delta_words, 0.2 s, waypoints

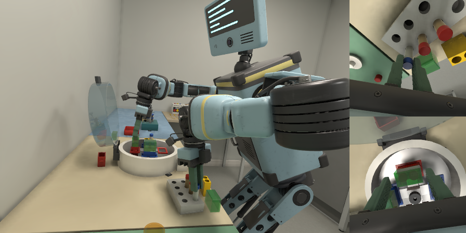R -153 217 785, -19 98 -3, -17 0 98, 63. L 97 290 506, 16 98 -14, 67 0 74, 17. Base. Camera 366, 2 17 99, 99 -10 0

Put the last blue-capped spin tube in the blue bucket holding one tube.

R left 3 up 26 away 11 tipaway 0 open 3 L up 34 tipaway 0 close 3 B500500500
